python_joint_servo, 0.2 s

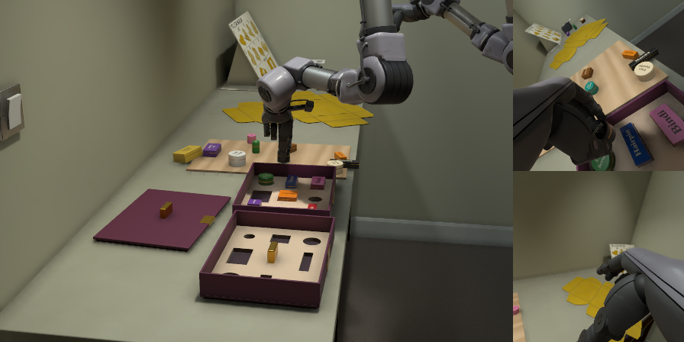R joints -18 10 137 20 -55 21, 431 -227 333, 38 42 -82, 93 -13 36, 96, tips 15 -12 123, 26 105 124, 5 106 125, -16 106 122, -40 102 103. L joints -28 8 117 32 -60 -46, 286 231 96, 0 0 -100, -74 67 0, 25, tips 15 -27 124, 22 -67 126, 5 -67 125, -12 -43 56, -28 -40 51. Torso joints 648. Base. Camera -1127 1328 676, 77 -55 -33, -58 -81 0
right.servo_j([-0.315, 0.183, 2.389, 0.350, -0.960, 0.365])
right.gripper.move(0.096)
right.move_thumb(0.015, -0.012, 0.123)
right.move_index(0.026, 0.105, 0.124)
right.move_middle(0.005, 0.106, 0.125)
right.move_ring(-0.016, 0.106, 0.122)
right.move_little(-0.040, 0.102, 0.103)
left.servo_j([-0.486, 0.136, 2.037, 0.563, -1.054, -0.795])
left.gripper.move(0.025)
left.move_thumb(0.015, -0.027, 0.124)
left.move_index(0.022, -0.067, 0.126)
left.move_middle(0.005, -0.067, 0.125)
left.move_ring(-0.012, -0.043, 0.056)
left.move_little(-0.028, -0.040, 0.051)
torso.move(0.648)
base.move(0.000, 0.000, 0.000)

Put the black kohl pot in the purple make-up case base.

right.servo_j([-0.315, 0.179, 2.390, 0.348, -0.961, 0.363])
left.servo_j([-0.641, 0.175, 2.108, 0.601, -0.972, -0.822])
left.gripper.move(0.010)
left.move_thumb(0.016, -0.037, 0.122)
left.move_index(0.022, -0.061, 0.124)
left.move_middle(0.005, -0.062, 0.123)
left.move_little(-0.027, -0.040, 0.051)
